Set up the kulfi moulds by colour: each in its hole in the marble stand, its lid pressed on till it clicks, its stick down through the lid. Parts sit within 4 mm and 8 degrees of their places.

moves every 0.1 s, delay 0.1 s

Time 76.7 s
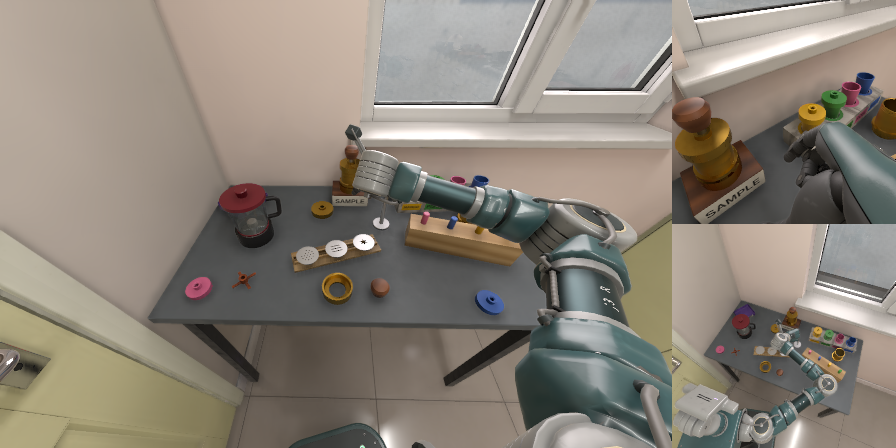C544 R519594382467580551583499556046t515505625i515589625m506543574r491540566l479539559e589564311 E487544

R447506470500497500500
R447506470500497500500e464500520
R447506469500497500500e462488520
R448506469500497500500e460477519
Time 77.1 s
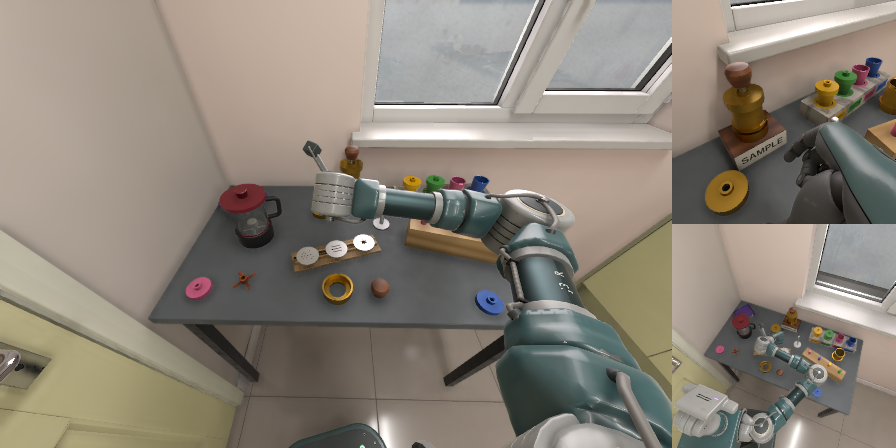C544 R497596370464579549581500559046t515505625i515589625m506543574r491540566l479539559e575563319 E487544

R448508468500497500500e455472518
R448508469500497500500
R448508468500497500500
R449509468500497500500
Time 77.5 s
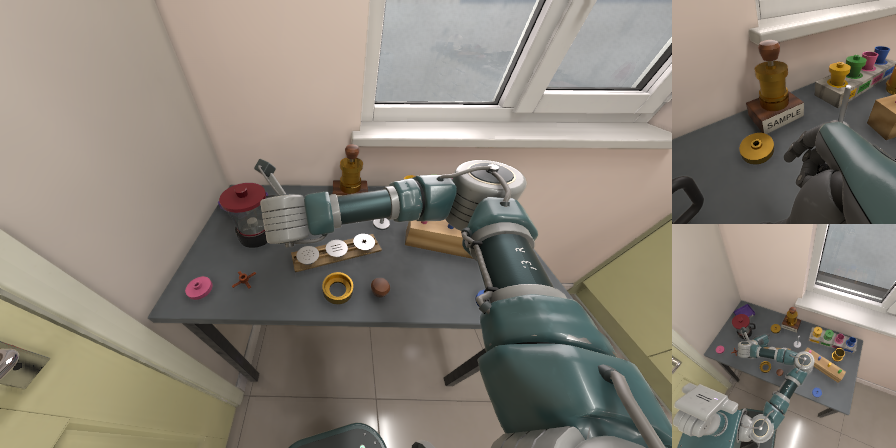C544 R477599358462579548579499562046t515505625i515589625m506543574r491540566l479539559e555556325 E487544

R449510468500497500500
R450510468500497500500
R450511467500497501500
R450512467500497501500
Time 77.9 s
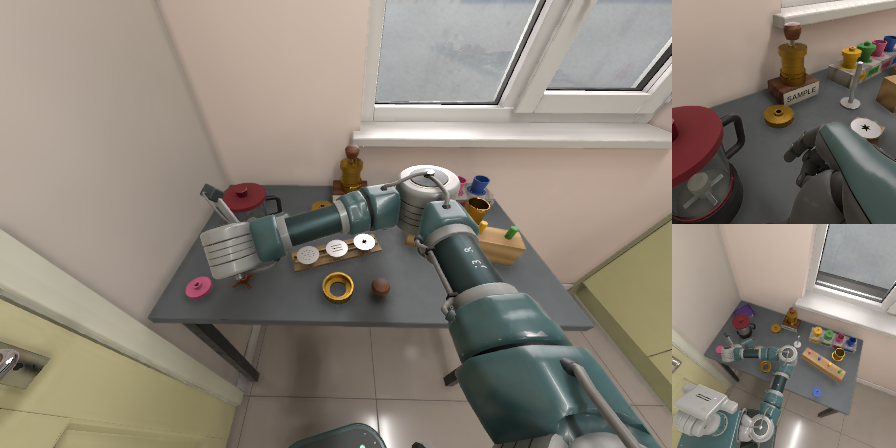C544 R454603343460579547576500565046t515505625i515589625m506543574r491540566l479539559e534560326 E487544

R450512467500496500500
R451513467500496500500
R452514467500496500500e445478484
R454516466500497500500e450490482
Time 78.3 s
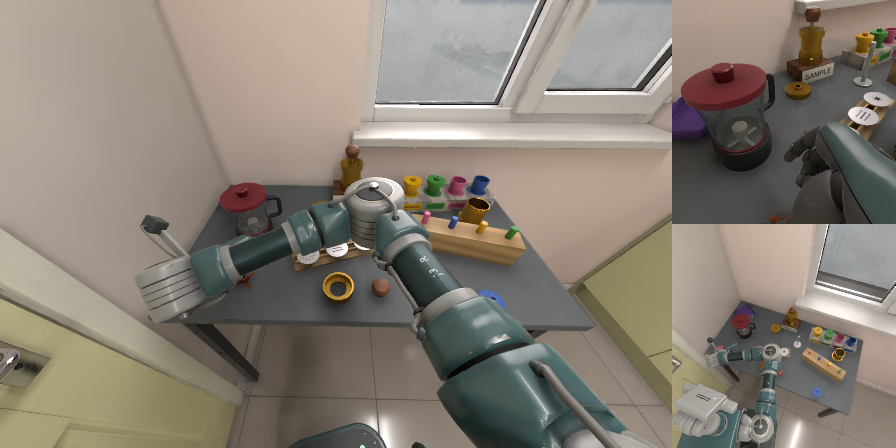C544 R436609332458579545573500569046t515505625i515589625m506543574r491540566l479539560e512560322 E487544

R457516467501497501500e457517479
R468521471500496501500e471535482
R479517479e482521487
R491510488500498500500
